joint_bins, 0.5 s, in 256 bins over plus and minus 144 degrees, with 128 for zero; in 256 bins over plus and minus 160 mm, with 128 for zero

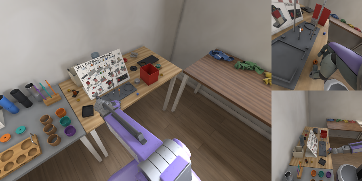R joints -6 67 65 -43 -65 120, 612 -54 10, 25 0 -97, 0 -100 0, 16, tips 17 23 104, 17 72 105, 7 37 86, -9 31 79, -18 32 70. Torso joints 717. Base. Camera 21 128 894, 55 -36 -75, -55 -84 0

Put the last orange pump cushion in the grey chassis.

128 127 132 128 129 129 31 129 131 128 128 128 128 127 128 128 128 128 128 128 128 127 128 128 128 128
